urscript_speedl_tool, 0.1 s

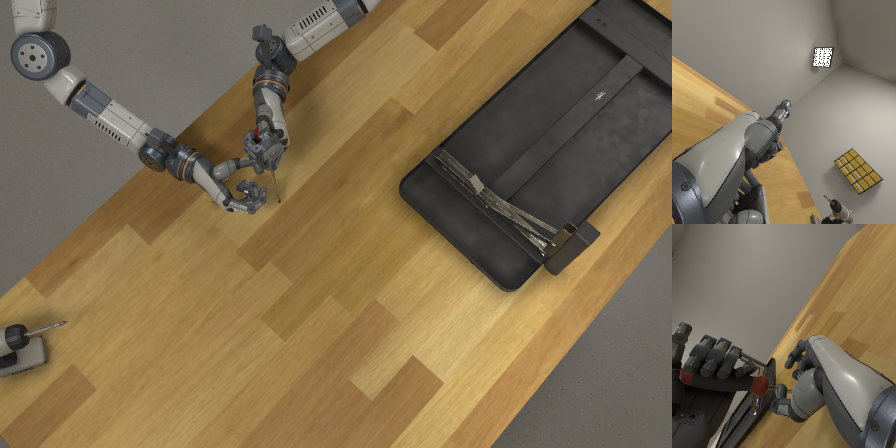R -158 1095 469, 98 -6 18, 18 7 -98, 14, tips 17 26 107, 17 68 107, 7 43 74, -10 41 66, -22 39 59. L -198 986 463, -68 -3 -73, -73 11 68, 0, tips 62 -97 79, 22 -41 70, 5 -39 73, -12 -40 75, -29 -48 77. Camera 1205, -3 94 33, 100 3 0

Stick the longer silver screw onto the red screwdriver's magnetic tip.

speedl(in_tool([0.001, 0.000, -0.051, 0.00, 0.00, 0.00]), a=5) # right
rq_move(219) # right
set_thumb([0.000, 0.000, 0.000]) # right
set_index([0.000, 0.000, 0.000]) # right
set_middle([0.000, 0.000, 0.000]) # right
set_ring([0.000, 0.000, 0.000]) # right
set_little([0.000, 0.000, 0.000]) # right
speedl(in_tool([0.000, 0.000, 0.000, 0.00, 0.00, 0.00]), a=5) # left
rq_move(255) # left
set_thumb([0.000, 0.000, 0.000]) # left
set_index([0.000, 0.000, 0.000]) # left
set_middle([0.000, 0.000, 0.000]) # left
set_ring([0.000, 0.000, 0.000]) # left
set_little([0.000, 0.000, 0.000]) # left
